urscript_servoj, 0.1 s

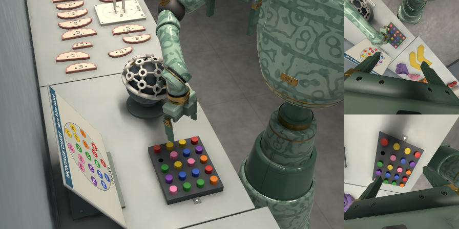R joints 48 41 -69 95 93 -97 -15, 408 -200 966, -6 11 -99, -100 -6 6, 110. L joints 130 -6 -102 63 -88 116 -152, 405 -74 1413, 0 0 -100, 0 100 0, 110. Torso joints 510. Base. Camera 1180 427 1959, -55 -48 -69, -67 74 2
servoj([0.8329, 0.7136, -1.2101, 1.6598, 1.6314, -1.6874, -0.2602]) # right
rq_move(0) # right
servoj([2.2725, -0.1054, -1.7742, 1.1062, -1.5307, 2.0280, -2.6479]) # left
rq_move(0) # left
set_torso([0.510])
set_base([0.000, 0.000, 0.0000])

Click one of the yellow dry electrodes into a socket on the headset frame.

servoj([0.8617, 0.6556, -1.2476, 1.6439, 1.5564, -1.7335, -0.2647]) # right
